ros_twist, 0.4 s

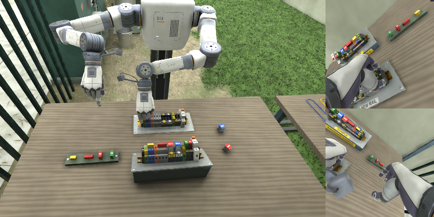R 559 -333 154, 0 0 -100, 100 -5 0, 35, tips 15 12 124, 15 81 125, 6 44 74, -10 40 66, -21 39 60. L 591 -165 46, 1 -1 -100, -100 2 -1, 15, tips 16 -26 124, 15 -65 125, 7 -45 63, -10 -43 56, -22 -42 50. Base. Camera 1140 -158 693, -68 11 -72, 10 99 5

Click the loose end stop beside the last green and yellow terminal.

right_twist: {linear: {x: 0.000, y: 0.000, z: 0.000}, angular: {x: 0.00, y: 0.00, z: 0.00}}
right_gripper: {position: 0.035}
right_thumb: {thumb_x: 0.000, thumb_y: 0.000, thumb_z: 0.000}
right_index: {index_x: 0.000, index_y: 0.000, index_z: 0.000}
right_middle: {middle_x: 0.000, middle_y: 0.000, middle_z: 0.000}
right_ring: {ring_x: 0.000, ring_y: 0.000, ring_z: 0.000}
right_little: {little_x: 0.000, little_y: 0.000, little_z: 0.000}
left_twist: {linear: {x: -0.001, y: -0.001, z: -0.011}, angular: {x: 0.00, y: 0.00, z: 0.00}}
left_gripper: {position: 0.000}
left_thumb: {thumb_x: -0.002, thumb_y: 0.009, thumb_z: 0.002}
left_index: {index_x: -0.002, index_y: -0.008, index_z: 0.003}
left_middle: {middle_x: 0.000, middle_y: 0.000, middle_z: 0.000}
left_ring: {ring_x: 0.000, ring_y: 0.000, ring_z: 0.000}
left_little: {little_x: 0.000, little_y: 0.000, little_z: 0.000}
cmd_vel: {linear: {x: 0.000, y: 0.000}, angular: {z: 0.000}}
